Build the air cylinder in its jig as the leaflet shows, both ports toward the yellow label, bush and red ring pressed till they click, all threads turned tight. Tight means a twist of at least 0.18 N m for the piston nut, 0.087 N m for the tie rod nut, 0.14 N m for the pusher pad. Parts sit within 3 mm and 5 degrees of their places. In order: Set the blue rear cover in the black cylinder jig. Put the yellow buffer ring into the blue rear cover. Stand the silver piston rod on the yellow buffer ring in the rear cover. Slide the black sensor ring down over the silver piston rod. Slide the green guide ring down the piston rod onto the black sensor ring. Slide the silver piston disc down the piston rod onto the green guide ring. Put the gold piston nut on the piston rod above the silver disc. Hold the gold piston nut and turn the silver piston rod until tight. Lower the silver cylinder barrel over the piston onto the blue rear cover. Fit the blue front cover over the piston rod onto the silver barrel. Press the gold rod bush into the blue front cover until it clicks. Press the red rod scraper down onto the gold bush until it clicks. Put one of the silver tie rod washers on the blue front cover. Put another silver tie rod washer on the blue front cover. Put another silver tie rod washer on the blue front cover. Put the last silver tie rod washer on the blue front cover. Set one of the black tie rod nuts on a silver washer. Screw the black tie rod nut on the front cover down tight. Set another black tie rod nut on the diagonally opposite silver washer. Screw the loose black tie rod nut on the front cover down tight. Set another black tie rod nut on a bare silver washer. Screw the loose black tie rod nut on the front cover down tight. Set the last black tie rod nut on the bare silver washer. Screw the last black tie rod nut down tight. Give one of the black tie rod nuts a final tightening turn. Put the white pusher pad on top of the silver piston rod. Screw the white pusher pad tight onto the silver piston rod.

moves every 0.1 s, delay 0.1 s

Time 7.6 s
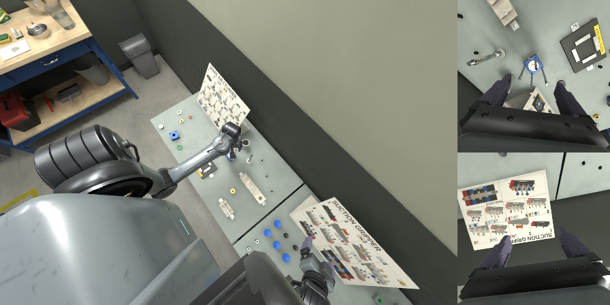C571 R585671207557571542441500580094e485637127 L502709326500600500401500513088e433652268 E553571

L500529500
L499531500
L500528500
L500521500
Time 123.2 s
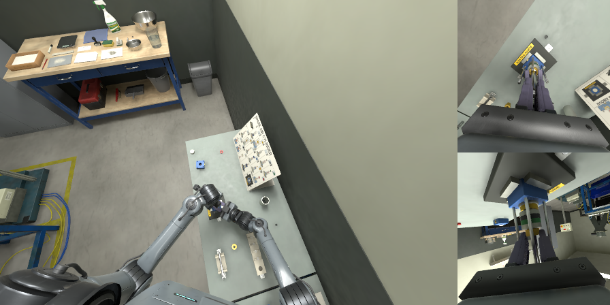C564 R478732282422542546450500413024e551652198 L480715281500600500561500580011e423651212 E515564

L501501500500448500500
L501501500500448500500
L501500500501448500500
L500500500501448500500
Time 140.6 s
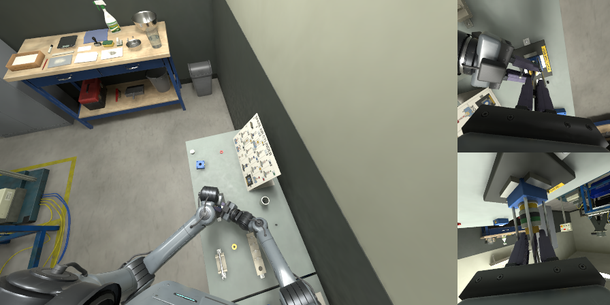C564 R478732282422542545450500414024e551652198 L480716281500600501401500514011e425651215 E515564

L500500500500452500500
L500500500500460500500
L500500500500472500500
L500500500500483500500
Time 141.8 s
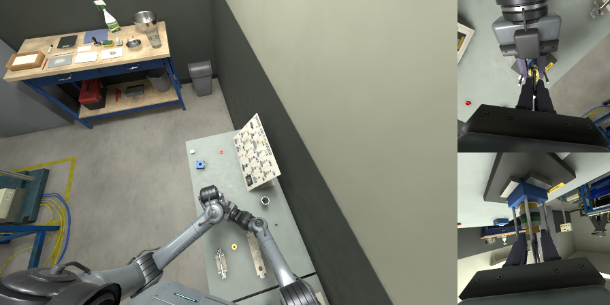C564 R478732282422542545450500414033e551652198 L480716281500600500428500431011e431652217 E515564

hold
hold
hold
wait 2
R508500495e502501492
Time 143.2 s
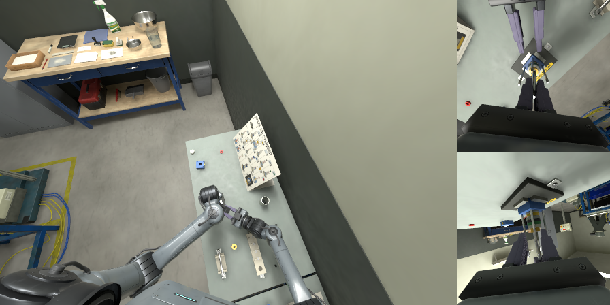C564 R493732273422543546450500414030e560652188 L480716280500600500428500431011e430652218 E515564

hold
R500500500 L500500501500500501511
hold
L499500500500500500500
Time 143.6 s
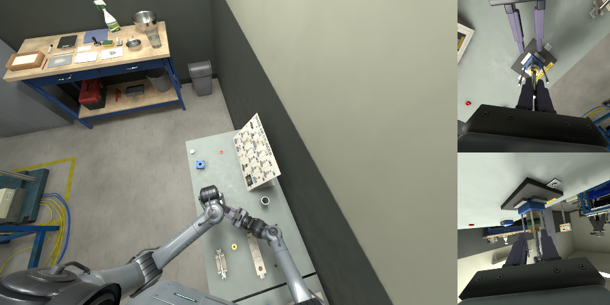C564 R493732273422542546450500414030e560652188 L480716281500600500428500431011e430652218 E515564

L500500499
hold
hold
R501499500
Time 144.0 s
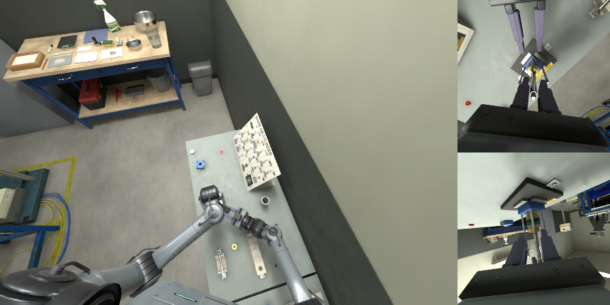C564 R493732273422542546450500414030e560652188 L480716280500600500428500431022e430652218 E515564

R506492500500502499500 L500496500500503500500
R513483500500506498500 L500492500500508500500
R524475499499510498500 L500492500500517500500
R535469499498514497500 L500494499500526500500
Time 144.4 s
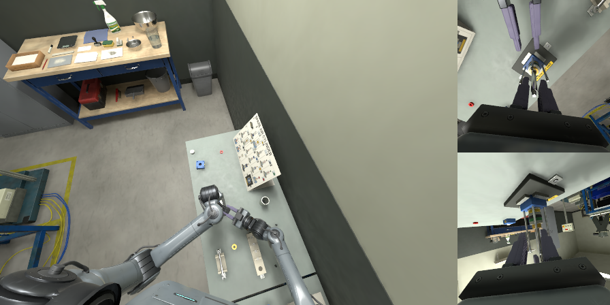C564 R496728273424543549446501416030e561651182 L480714281500600500424500435022e427652220 E515564

R542467498497517497500 L500494500500531500500
R543467498497518497500e496487454 L500494500500532500500
R543468499497518497500 L499494500500533500500
R543469499497518497500 L500495500500533500500
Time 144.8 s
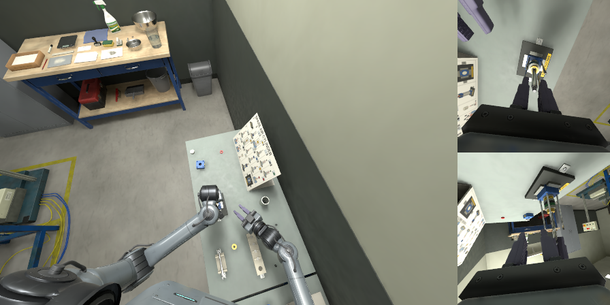C564 R513714272440549563428500431030e562646162 L480712281500600500403500474022e422652221 E515564

R544470499496518497500 L500495500500532500500
R544471499496518498500 L500493500500530500500
R543471498496518498500 L500486501500520500500
R543472497496518498500 L502481502500511500540
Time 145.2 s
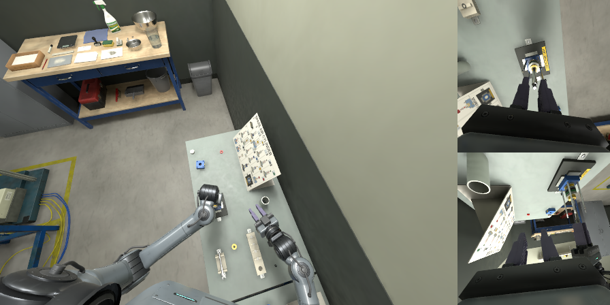C564 R532700272461556573412500453030e560640148 L480709281499600500403499523022e419651219 E515564

R543472498496518498500 L508484511500509500540
R543473498496518499500 L516493520500511500540
R544473497496518499500e489494490 L524506529499514500540
R544474496496518499500 L528516535500517500535
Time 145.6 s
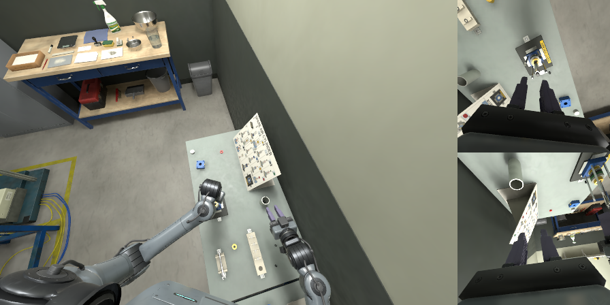C564 R552688270483561577402500478030e557636140 L483703285499600501408499540035e421651225 E515564

R543475496496518499500 L528524536500518500500
R543475496495518500500 L526531534500517500500
R542477496495517500500 L522537528501514499500
R540481496496516500500 L518540522501511499500
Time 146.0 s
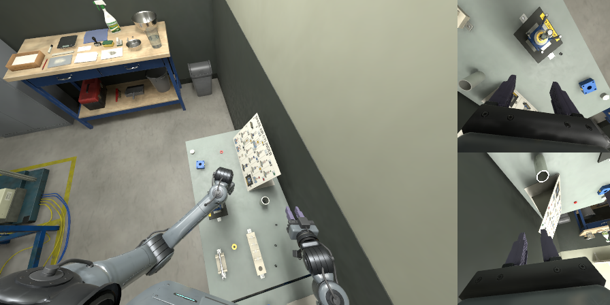C564 R571677268504567574400500506030e555635138 L495713300499600499422500562070e440651232 E515564

R531489496497513501500 L510535513500507500500
R521496498498509500500 L505526507
R510500499 L501515502
R502500500499501500500 L499505500501500500500
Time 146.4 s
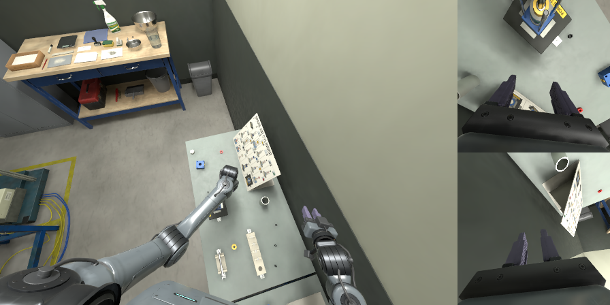C564 R585671266518570569403500525030e556636141 L501728307499600499429500571070e451649237 E515564

hold
R500500501
hold
hold
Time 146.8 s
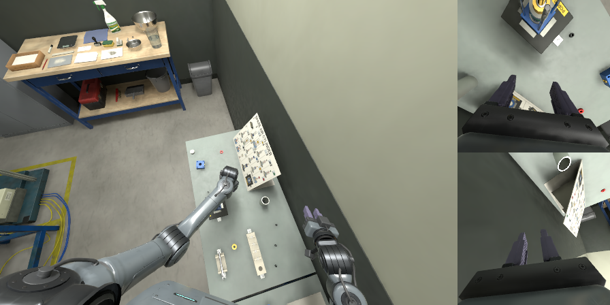C564 R585671266519571568403501526030e557637141 L501729307499600500429499571070e451649237 E515564

B500501495
B498502483
B497504466
B496505451
B495507441
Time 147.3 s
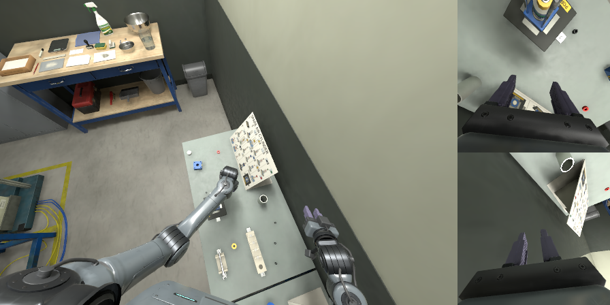C564 R586671265520571568404501528030e556637140 L502729307499600500431499572070e451649238 E515564

B494508436
B495507437
B495506444
B496505456
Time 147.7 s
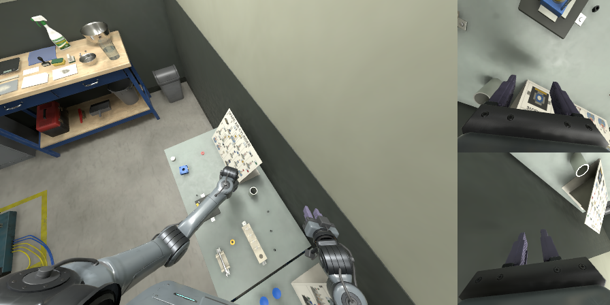C564 R586672262519571568404500527030e556637137 L502730304499600500430499572070e452649235 E515564

B498503473
B500501488
B502499487
B506496472
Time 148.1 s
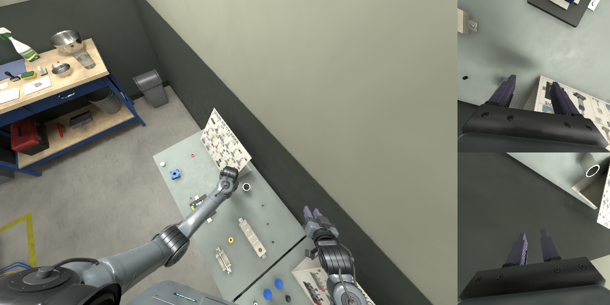C564 R585674263518571568403500526030e557640137 L500732303499600500429499571070e450652233 E515564

B509493455
B510492447
B509492449
B507494461
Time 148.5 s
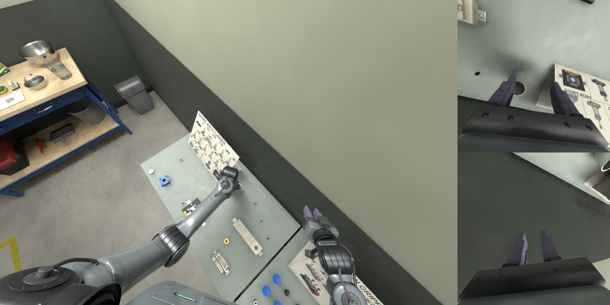C564 R591671263520571568404501527030e561637138 L507730305499600500430499572070e457649235 E515564

B504497480
hold
hold
hold
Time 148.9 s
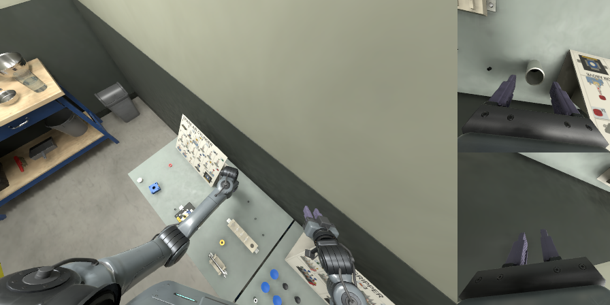C564 R587677266518571568403501525030e560643141 L502735306499600500429499570070e453655235 E515564

hold
L500509500
L499517500500500499500
L500518500
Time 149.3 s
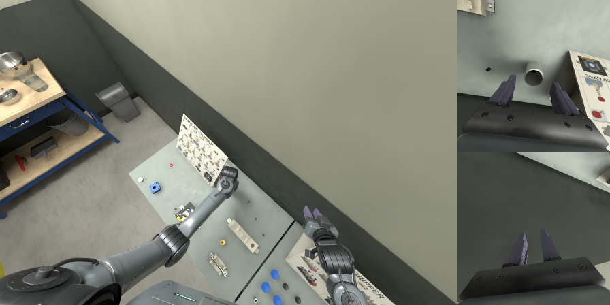C564 R587677266518571568403501525030e560643140 L502737306499600500429499570070e454654236 E515564

L501515500
L501509500
hold
hold
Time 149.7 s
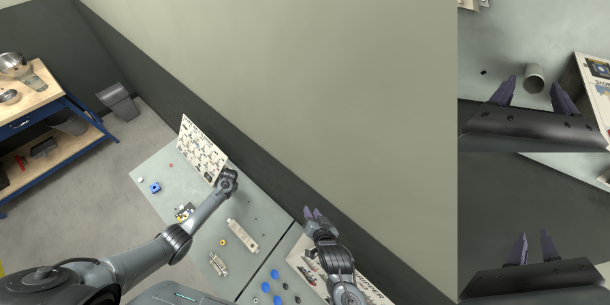C564 R588677266518571568403501525030e560643140 L502743306500600500429500570070e456654237 E515564

L499500500500500500465
hold
hold
hold
hold
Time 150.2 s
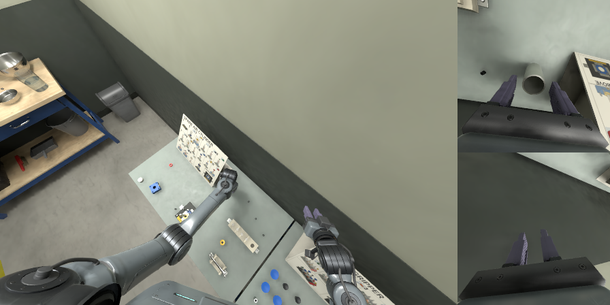C564 R587677266518571568403501525030e560643140 L502743306500600500429500570060e456654237 E515564

hold
hold
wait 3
L499491499500501500500
L496481497500503500500
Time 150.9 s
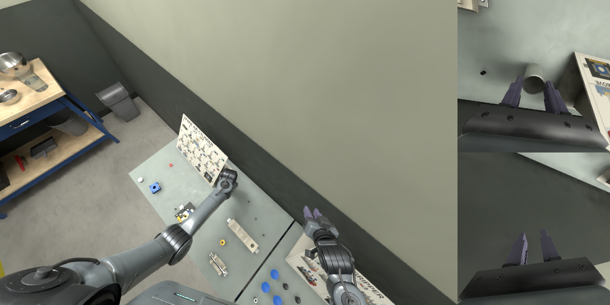C564 R587677266518571568403501525030e560643140 L502743306500600500429500570045e456654237 E515564

L488471492500509500500
L479463486500515500500
L472461481500519500500
L470462479500522500500
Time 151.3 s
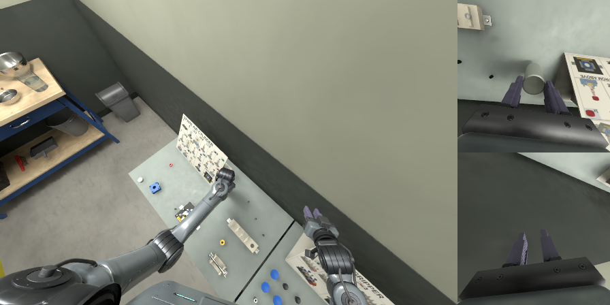C564 R588677266518571568403501525030e560643140 L497731302500600501439500579045e446657230 E515564

L469464478499524501500
L467465478499524501500
L466466477500525500500
L465467476500526500500
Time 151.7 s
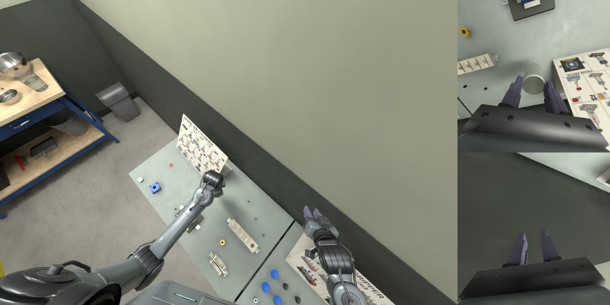C564 R587677266518571568403500525030e560643141 L483715292500600500469500595045e431658218 E515564

L464468476499526500500
L464469476500526501500
L464470475500527501500e490491464
L462471475500528501500e496489462
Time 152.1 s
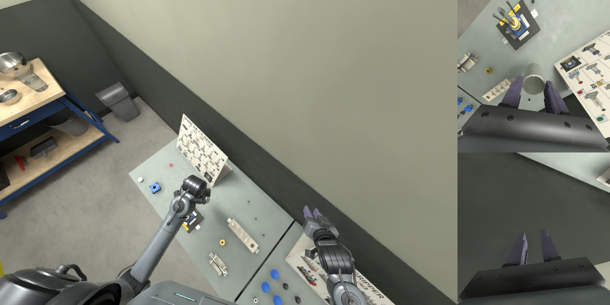C564 R588677266518571568403500525030e560643141 L468700282501600500508499600045e425656202 E515564

L461473474499528500500e503486459
L461477473499528500500e507484459
L463485474500527501500e510483461
L467493477500524501500e512483465
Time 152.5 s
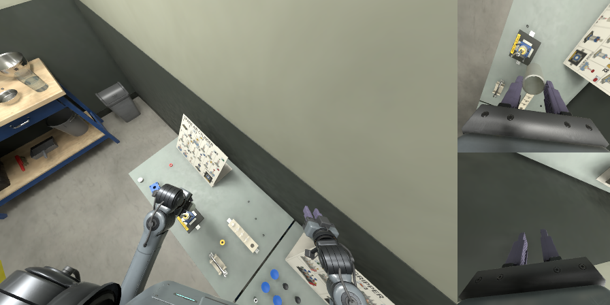C564 R587677266518571568403501525030e560643141 L451689270501600500549500587045e426650185 E515564

L477504485500517500500e510487476
L488512492500509500500e505492487
L495509497
hold
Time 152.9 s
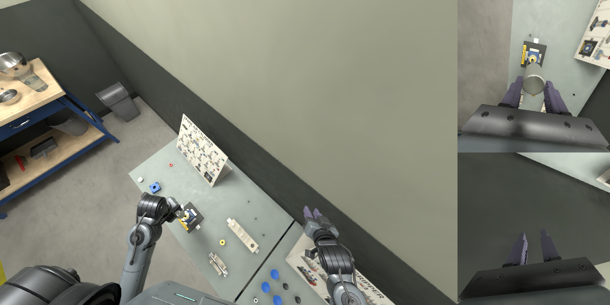C564 R587677266518571568403501525030e560643141 L441689263501600500570500571045e430644174 E515564

hold
hold
L500509500
L499520500
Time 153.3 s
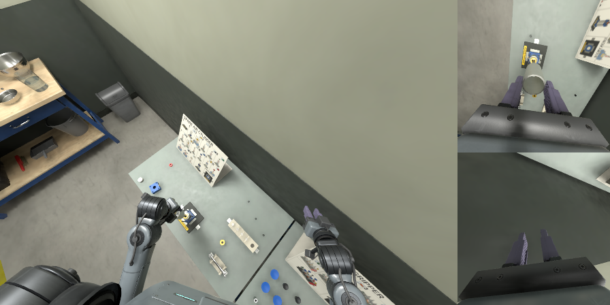C564 R587677266518571568403501525030e560643140 L441690263500600500570500571045e430644173 E515564

L499531500
L500538500
L500541500
L500540500
